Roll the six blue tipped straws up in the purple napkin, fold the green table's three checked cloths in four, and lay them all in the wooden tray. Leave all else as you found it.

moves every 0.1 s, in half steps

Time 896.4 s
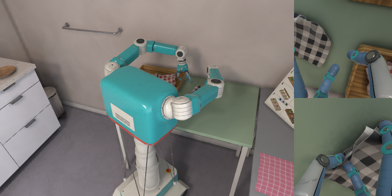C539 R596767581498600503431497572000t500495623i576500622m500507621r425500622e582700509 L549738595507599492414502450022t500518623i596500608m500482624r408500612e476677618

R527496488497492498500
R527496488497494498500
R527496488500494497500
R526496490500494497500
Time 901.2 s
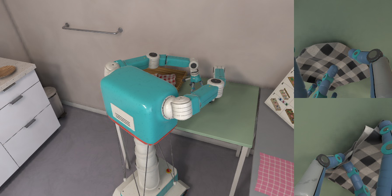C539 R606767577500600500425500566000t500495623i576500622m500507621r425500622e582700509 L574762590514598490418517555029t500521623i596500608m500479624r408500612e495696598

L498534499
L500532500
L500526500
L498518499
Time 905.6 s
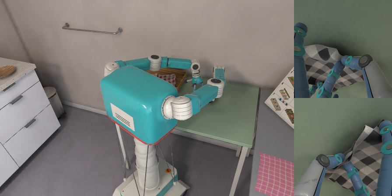C539 R606767577500600500425500566000t500495623i576500622m500507621r425500622e582700509 L577763589514599490418517555000t500506621i575500622m500495621r424500622e498698593

L501474498t500493496m500511493
L501478498
L500484497
L498488499m500510494
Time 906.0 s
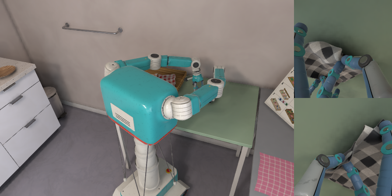C539 R606767577500600500425500566000t500495623i576500622m500507621r425500622e582700509 L577759589514599490418517555000t500506621i575500622m500495621r424500622e498696593

Lt500494496
Lm500509495
Lt500494497
hold
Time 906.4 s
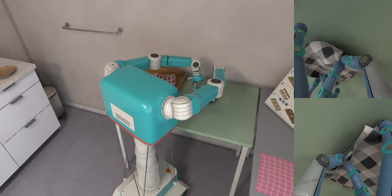C539 R606767577500600500425500566000t500495623i576500622m500507621r425500622e582700509 L577758589514599490418517555000t500506621i575500622m500495621r424500622e498695593

L498496499500500497500t500494497
L498496499498500496500t500495497m500507496
L498496499496500495500t500496498m500506497
L500494497495500491500m500505497
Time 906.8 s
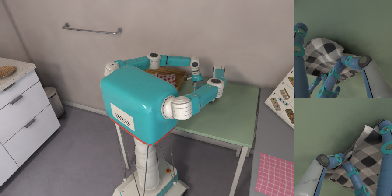C539 R606767577500600500425500566000t500495623i576500622m500507621r425500622e582700509 L577758589517598489419520555000t500505621i575500622m500496620r424500622e496696595

L500494500493500489500t500503502i507500497m500495503r494500497
L500494500491500488500t500503502i516500491r484500491
L500494500493500489500i515500491
L498494499i511500492r489500492
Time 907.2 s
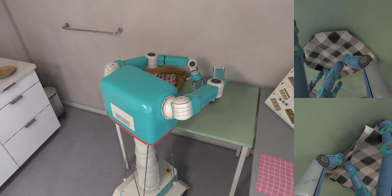C539 R606767577500600500425500566000t500495623i576500622m500507621r425500622e582700509 L578757589525595483421530553003t500508623i590500614m500492623r410500614e493697601

L498496499500500497500i506500495r494500495
Li506500495r494500495
Lr493500494
Lr495500496
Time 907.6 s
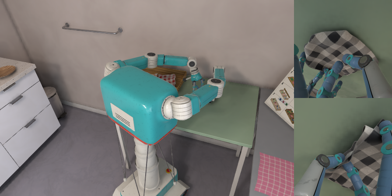C539 R606767577500600500425500566000t500495623i576500622m500507621r425500622e582700509 L578757589526595483421531553003t500508623i596500609m500492623r405500610e492697601

R498492499 L494494498498500499500
R500486497 L488490499498500496500
R500478497 L483486502496500495500
R498472496 L479484501495500494500
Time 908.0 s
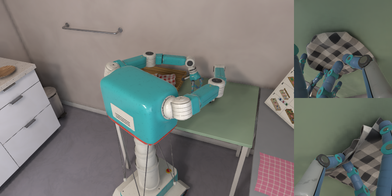C539 R606764577500600501425500566000t500495623i576500622m500507621r425500622e583699509 L576755589529594481422534553003t500508623i597500608m500492623r403500608e489697605

R501466496 L474482500493500492500
R501464496 L472480501495500491500
R498464496 L472480501495500491500
R499464494 L473482499493500492500
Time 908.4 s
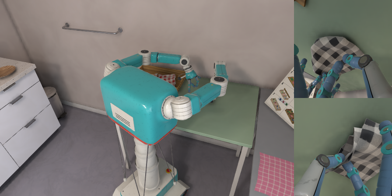C539 R606757576500600500425500566000t500495623i576500622m500507621r425500622e585695507 L570752589535591477425542551003t500508623i597500608m500492623r403500608e481697613

R498464496500498500500 L477484500493500492500
R498464496 L482486501495500494500
R496464495 L484490498495502494500
R496464495 L486490499496500492500
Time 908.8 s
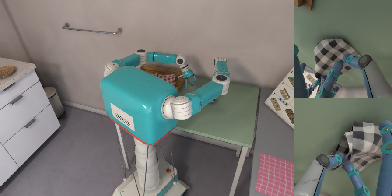C539 R606749575500600500424500565000t500495623i576500622m500507621r425500622e587691505 L566750589539588473427548549003t500508623i597500608m500492623r403500608e475698618

R496464495499498502500 L486492499498500493500
R494464495 L486492499496500495500
R495464494 L487492500495500494500
R496462495 L487490500495500494500
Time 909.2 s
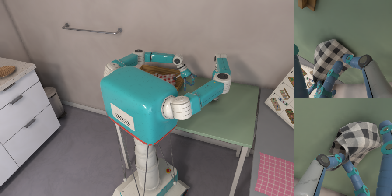C539 R606743574499600500424500565000t500495623i576500622m500507621r425500622e588688504 L564749590543585471429552548003t500508623i597500608m500492623r403500608e470699621

R496462495500498500500 L486490499495500494500
R496464495 L486490499495500494500
R496464495e503476492 L486492499496500495500
R496464495 L486492499498500493500
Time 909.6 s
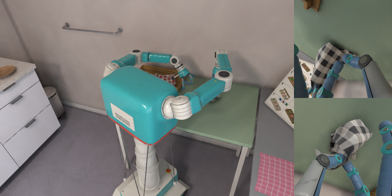C539 R605734573500600500423500564000t500495623i576500622m500507621r425500622e589683502 L561747590548582468432557546003t500508623i597500608m500492623r403500608e465700624

R496466495500498500500 L488492499496500492500
R495470496 L490492500496500495500
R497476498 L491492498497500498500
R498482496 L493496499497500498500
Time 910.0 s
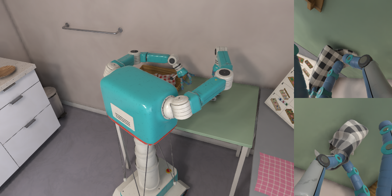C539 R605729573500600500422500563000t500495623i576500622m500507621r425500622e590680502 L559746590551579466434561544003t500508623i597500608m500492623r403500608e462701625

R498488496 L496496499
hold
hold
L498498499
Lt500503500m500497500
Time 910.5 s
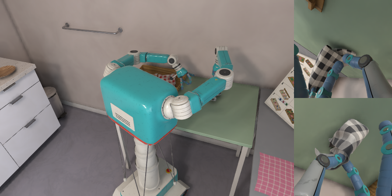C539 R605728573500600500422500563000t500495623i576500622m500507621r425500622e590680501 L559746590551579466434562544003t500508623i597500608m500492623r403500608e461701625

R498496499500498500500 L498496499t500512500m500488500
R498494499500496500500 L498494499497496500500t500519500m500480500
R497490498501494498500 L498494499494494501500t500521500m500478500
R497488498501492498500 L498494499493492502500
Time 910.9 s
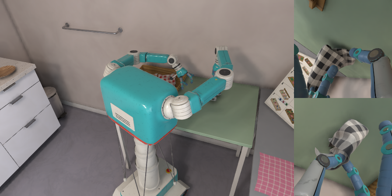C539 R604728573500600500421500561000t500495623i576500622m500507621r425500622e590679501 L559745590551578465433562541038t500526623i597500608m500475623r403500608e461702625

R497486498500492500500 L498492499492490504500
R497486498500490500500 L498490499492490504500
R497486498500490500500 L497490500490490503500m500499500
R496486495500490500500 L497492500490488503500
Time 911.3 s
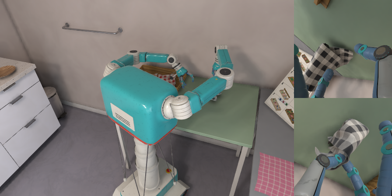C539 R604725572500600500417500555000t500495623i576500622m500506621r425500622e590678501 L559744590552577464429563531053t500533623i597500608m500467623r403500608e460701626

R495486496500490500500 L497492498489488504500
R497486498500490500500 L497492498491490505500
R498486496500490500500 L497492500492490504500e498492503
R498486496500490500500 L497492500490490503500
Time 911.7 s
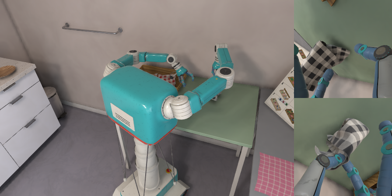C539 R604723572500600500413500548000t500495623i576500622m500506621r425500622e590677500 L558743590553577463424562521053t500533623i597500608m500467623r403500608e459701626

R497486498500492500500 L498490499490488503500
R497486498500492500500 L498490499490488503500
R496486495498490499500 L498490499490490503500
R496486495498490499500 L498492499492490504500
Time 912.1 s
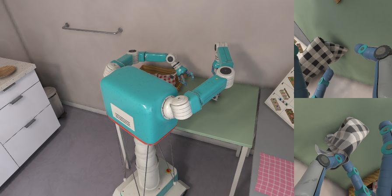C539 R603721571500600500409500542000t500495623i576500622m500506621r425500622e590676500 L558741590554575462422561509053t500533623i597500608m500467623r403500608e459701627

R497486498500490500500 L497492500491490505500
R497486498502490501500 L496492499489490504500
R497486498500490500500 L498492499490488503500
R497486498500490500500 L498492499490488503500
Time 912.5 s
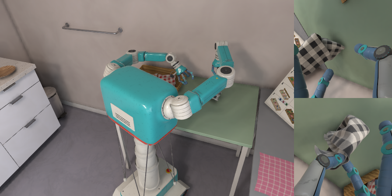C539 R603718571500600500406500535000t500495623i576500622m500506621r425500622e590675500 L558740590555574461419559498053t500533623i597500608m500467623r403500608e458701627

R495486496500490500500 L498490499490490503500
R496486495500490500500 L498490499492490504500
R497486498500490500500 L498492499492488504500
R497486498501490498500 L497492500490488503500
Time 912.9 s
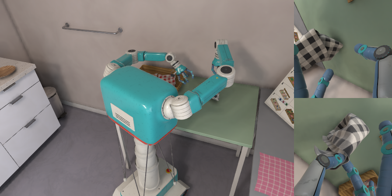C539 R602716571500600500404500528000t500495623i576500622m500506621r425500622e590674500 L558739590556573460418556487053t500533623i597500608m500467623r403500608e457700627

R497486498501490498500 L497492500490490503500
R498484496500490500500 L496492499489490504500
R498486496500490500500 L497492498489490504500
R495486496500490500500 L498492499490490503500
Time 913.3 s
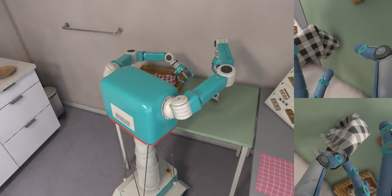C539 R602714570500600500402500521000t500495623i576500622m500506621r425500622e591673499 L558738591557571459418553477053t500533623i597500608m500467623r403500608e456701628

R495486496500488500500 L498492499492490504500
R495488496500486500500m500480486 L498490499492490504500
R495490496500486500500 L500490497490492503500
R495488496500486500500 L500492497490492503500
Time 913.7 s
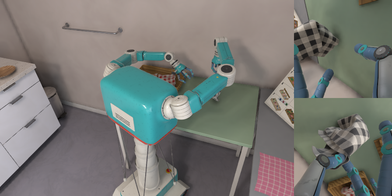C539 R601712570500600500401500512000t500495622i576500622m500506621r425500622e591672499 L558736591558570459419549468053t500533623i597500608m500467623r403500608e456701628

R495488496500486500500 L500492497490492503500
R495488496500486500500 L501490498490492503500
R495490496500486500500e500488497 L500492500490492503500
R495490496500484500500e501490493 L500492497490492503500
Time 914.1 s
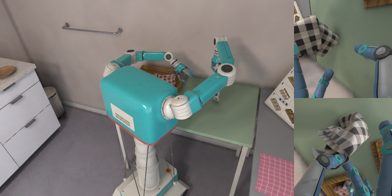C539 R601710569500600500400500501000t500495622i576500622m500506621r425500622e591670498 L558735590559568457420544459053t500533623i597500608m500467623r403500608e455701628

R495488496500484500500 L500492497490490503500
R495490496500486500500 L500490497492492504500
R495490496500486500500 L498492499491492505500
R495488496500484500500 L500492500490492503500
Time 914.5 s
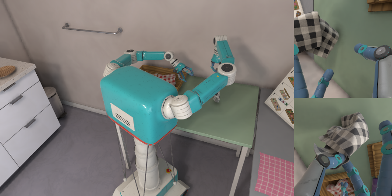C539 R600708569500600500401500488000t500495622i576500622m500506621r425500622e591669498 L558734590560567456422537450053t500533623i597500608m500467623r403500608e455701628

R495488496500484500500 L500492500490492503500
R494488495500486500500 L500490497490492503500
R495490494500486500500 L500490497490492503500
R496490495500484500500 L500492497490492503500
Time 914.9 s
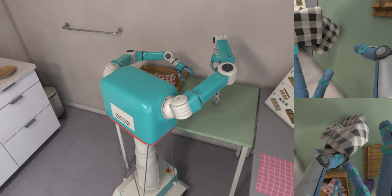C539 R599706568501600500402501478000t500495622i576500622m500506621r425500622e591669497 L559733590561565455424532444053t500533623i597500608m500467623r403500608e455701628

R495490496500484500500 L500492500490492503500
R495488496500486500500 L498492499490492503500
R495488496500486500500 L500492497490492503500
R495490496500484500500 L500492497492492504500
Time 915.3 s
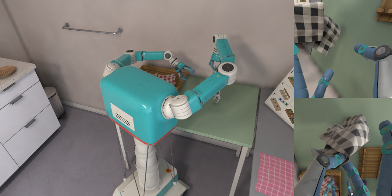C539 R598705568500600500406501467000t500495622i576500622m500506621r425500622e591668497 L559732590562563454427526437053t500533623i597500608m500467623r403500608e454701628

R495490496500484500500 L501492498492492504500
R495488496500486500500 L500492500490492503500
R495488496500486500500 L498490499490492503500
R495488496500484500500 L500492497490492503500
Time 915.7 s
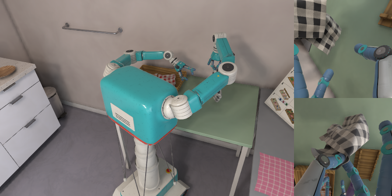C539 R598703567500600500411500455000t500496622i576500622m500506621r425500622e591667497 L559730590564562454431518430053t500533623i597500608m500467623r403500608e454701628

R495490496500484500500 L500492497490492503500
R495490496500486500500 L500492497489492504500
R494488495500486500500 L498492499489492504500
R494488495500484500500 L500492500490492503500
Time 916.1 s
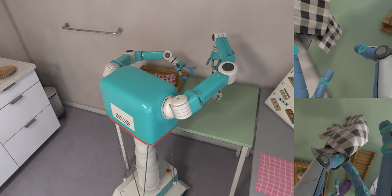C539 R597701567500600500416500446000t500496622i576500622m500506621r425500622e591667496 L559729590565560453435512425053t500533623i597500608m500467623r403500608e454701628

R495490496500484500500 L501492498492492504500e499494502
R495490496500486500500 L500492497492492504500e498490503
R495490496500486500500 L500492497492492501500
R495490496500488500500 L500492497492492501500
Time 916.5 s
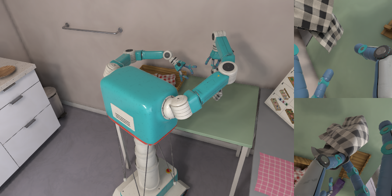C539 R596700566500600500423500436000t500496622i576500622m500506621r425500622e591666496 L560728590566558453440504420053t500533623i597500608m500467623r403500608e453700629

R497492498500492500500 L498492499
hold
hold
hold
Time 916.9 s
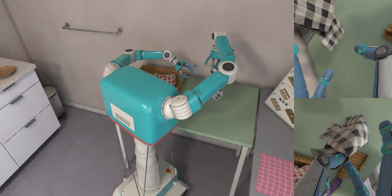C539 R596699566500600500426500433000t500496622i576500622m500506621r425500622e591666496 L560727590567558453442502419053t500533623i597500608m500467623r403500608e453700629

R497496498500498500500 L500496497499498502500
R497494498500496500500
L498496499497498500500
hold
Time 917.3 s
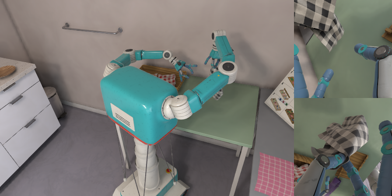C539 R596699566500600500427500432000t500496622i576500622m500506621r425500622e591666496 L560727589567557453443500418053t500533623i597500608m500467623r403500608e453700629

L498498499500500500500
hold
hold
hold
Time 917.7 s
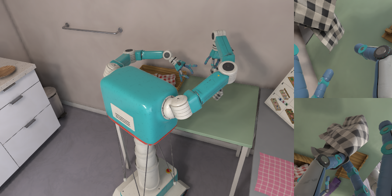C539 R596699566500600500427500432000t500496622i576500622m500506621r425500622e591666496 L560727589567558453443500418053t500533623i597500608m500467623r403500608e453700629

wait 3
R496498499500498500500 L497496498
R492496497500494500500 L495496496498502499500
R488496496500492500500 L492498497497504498500
R485496496502490501500e502494497 L492498497498504496500
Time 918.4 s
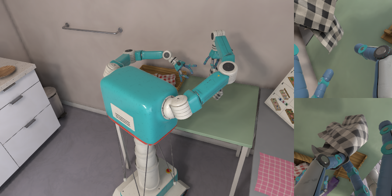C539 R594699566500600500430500429000t500496622i576500622m500506621r425500622e591666496 L559727589567556451441500419053t500533623i597500608m500467623r403500608e452701629

R485496496502488501500e502490494 L491498495498504496500
R484494495500488500500e501490493 L489500494497504498500
R481496495500488500500e501490493 L489500494497504498500
R481496495500486500500e501490493 L489498494498504496500
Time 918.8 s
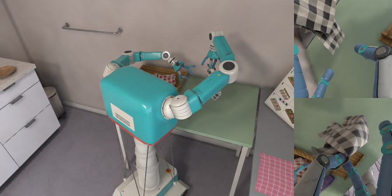C539 R592698565500600500435500424000t500496622i576500622m500506621r425500622e591664494 L557727588567554449439500421053t500533623i597500608m500467623r403500608e450703629

R482496497500486500500 L489498494498504496500
R481496495500486500500 L489498494495506496500
R481496495500486500500 L489498494495506496500
R482496497500488500500 L489498494498504496500
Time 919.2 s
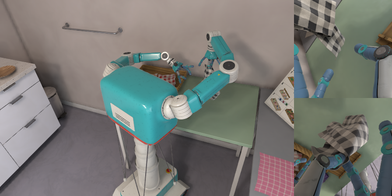C539 R587698564500600500445500416000t500496622i576500622m500506621r425500622e591663494 L555728587566550444436499423053t500533623i597500608m500467623r403500608e448706629

R482496497500488500500 L489498494498504496500
R481496495500486500500 L489500494497504498500
R481496495500486500500 L492500494495506496500
R482496494500488500500 L492498494496506495500
